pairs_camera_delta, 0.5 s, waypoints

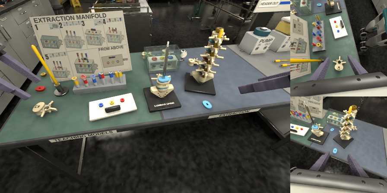R 326 -34 391, -24 13 96, 92 -29 27, 75. L -396 -33 453, 42 58 70, 16 71 -69, 76. Base. Head 5 46. Camera 442, 0 -69 -72

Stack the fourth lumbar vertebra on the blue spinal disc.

L: position x=-54 y=+36 z=+41 rotation rx=+0.6 ry=+7.2 rz=+8.9 | base forward=+0 left=+0 turn_left=+0.0
